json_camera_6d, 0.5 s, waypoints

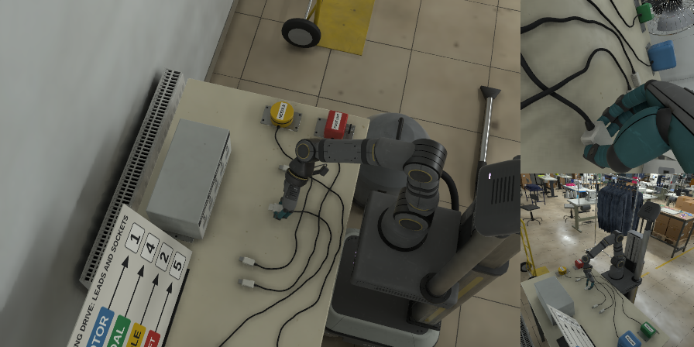R 58 101 1723, -37 35 86, -17 89 -43, 20, tips 13 22 104, 17 55 105, 3 55 105. Base. Camera 1633, 0 -43 -90
{"arm": {"position": [0.058, 0.101, 1.723], "rotation": [0.913, 0.304, 0.271, -0.168, 0.888, -0.429], "gripper": 0.020, "thumb": [0.013, 0.022, 0.104], "index": [0.017, 0.055, 0.105], "middle": [0.003, 0.055, 0.105]}, "base": [0.000, 0.000, 0.000]}

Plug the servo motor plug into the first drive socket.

{"arm": {"position": [-0.076, 0.146, 1.675], "rotation": [0.896, 0.373, 0.239, -0.250, 0.871, -0.422], "gripper": 0.006, "thumb": [0.015, 0.043, 0.098], "index": [0.017, 0.042, 0.101], "middle": [0.003, 0.047, 0.102]}, "base": [0.000, 0.000, 0.000]}
